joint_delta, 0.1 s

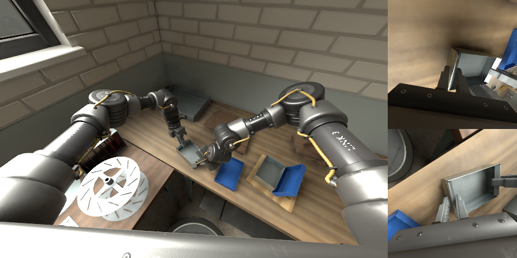R joints 88 9 -123 113 -43 -34 48, 451 -17 802, 30 30 -91, 63 65 42, 16. L joints 81 10 -108 57 -67 27 96, 554 91 800, -29 -30 -91, -63 -65 41, 16. Torso joints 727. Base. Head 3 49. Camera 126 3 1421, 66 3 -75, 5 -100 0

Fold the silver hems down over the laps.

R493501497490504512487484 L496498497494504498497484 T499 B500500500
